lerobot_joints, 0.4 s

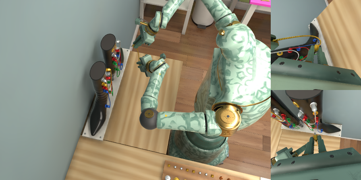R joints 124 46 -114 117 93 -65 75, 531 -157 317, 54 20 -82, 35 -94 0, 14. L joints 88 12 -95 106 59 -76 -7, 495 -99 220, 57 -43 -70, -49 51 -71, 12. Torso joints 341. Base. Camera 348 730 1459, 9 -47 -88, -97 -22 2
{"right_j1.pos": 123.7, "right_j2.pos": 45.9, "right_j3.pos": -113.9, "right_j4.pos": 117.3, "right_j5.pos": 93.2, "right_j6.pos": -65.4, "right_j7.pos": 75.3, "right_grip.pos": 13, "left_j1.pos": 87.7, "left_j2.pos": 12.2, "left_j3.pos": -94.5, "left_j4.pos": 105.8, "left_j5.pos": 59.3, "left_j6.pos": -75.7, "left_j7.pos": -7.0, "left_grip.pos": 11, "t1.pos": 341.3, "forward.pos": 0.0, "left.pos": 0.0, "turn_left.pos": 0.0}

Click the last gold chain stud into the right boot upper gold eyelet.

{"right_j1.pos": 121.2, "right_j2.pos": 45.9, "right_j3.pos": -113.0, "right_j4.pos": 110.5, "right_j5.pos": 94.3, "right_j6.pos": -63.2, "right_j7.pos": 67.1, "right_grip.pos": 0, "left_j1.pos": 89.6, "left_j2.pos": 16.0, "left_j3.pos": -82.5, "left_j4.pos": 103.8, "left_j5.pos": 77.4, "left_j6.pos": -83.3, "left_j7.pos": 24.6, "left_grip.pos": 0, "t1.pos": 341.3, "forward.pos": 0.0, "left.pos": 0.0, "turn_left.pos": 0.0}
